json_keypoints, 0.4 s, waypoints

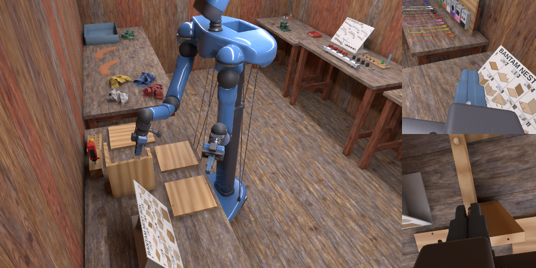R 580 155 289, 26 -5 -97, -21 -98 0, 6. L 397 559 413, 67 69 -27, 72 -70 0, 0. Base. Camera 903 1348 1300, -41 -69 -60, -87 50 2
{"right": {"points": [549.2, 161.9, 405.2, 582.5, 168.0, 289.4, 577.1, 142.6, 289.4]}, "left": {"points": [316.5, 476.1, 445.4, 404.3, 552.0, 413.1, 390.0, 565.9, 413.1]}, "base": [0.0, 0.0, 0.000]}

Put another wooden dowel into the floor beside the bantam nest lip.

{"right": {"points": [549.6, 161.9, 400.6, 582.3, 165.4, 284.8, 578.1, 145.8, 284.8]}, "left": {"points": [316.7, 476.0, 445.4, 404.6, 551.8, 413.2, 390.2, 565.8, 413.2]}, "base": [0.2, 0.0, 0.000]}
